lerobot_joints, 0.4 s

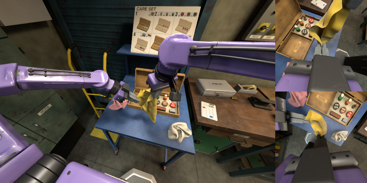R joints 152 14 61 99 -16 -81 50, 426 25 1119, 20 13 -97, 61 -79 2, 2. L joints 163 50 18 126 -1 -35 -61, 449 119 1030, 23 -73 -64, -97 -26 -5, 6. Torso joints 692. Base. Camera 130 22 1412, 69 20 -69, 27 -96 0
{"right_j1.pos": 151.7, "right_j2.pos": 14.3, "right_j3.pos": 61.3, "right_j4.pos": 98.9, "right_j5.pos": -15.9, "right_j6.pos": -80.9, "right_j7.pos": 50.2, "right_grip.pos": 2, "left_j1.pos": 163.2, "left_j2.pos": 50.3, "left_j3.pos": 18.4, "left_j4.pos": 126.4, "left_j5.pos": -0.8, "left_j6.pos": -35.3, "left_j7.pos": -60.9, "left_grip.pos": 6, "t1.pos": 691.8, "forward.pos": 0.0, "left.pos": 0.0, "turn_left.pos": 0.0}

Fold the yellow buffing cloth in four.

{"right_j1.pos": 146.7, "right_j2.pos": 20.1, "right_j3.pos": 65.0, "right_j4.pos": 103.4, "right_j5.pos": -19.7, "right_j6.pos": -81.3, "right_j7.pos": 37.3, "right_grip.pos": 0, "left_j1.pos": 170.1, "left_j2.pos": 42.7, "left_j3.pos": 18.1, "left_j4.pos": 124.8, "left_j5.pos": -0.4, "left_j6.pos": -47.8, "left_j7.pos": -51.7, "left_grip.pos": 0, "t1.pos": 691.3, "forward.pos": 0.1, "left.pos": 0.0, "turn_left.pos": 0.0}
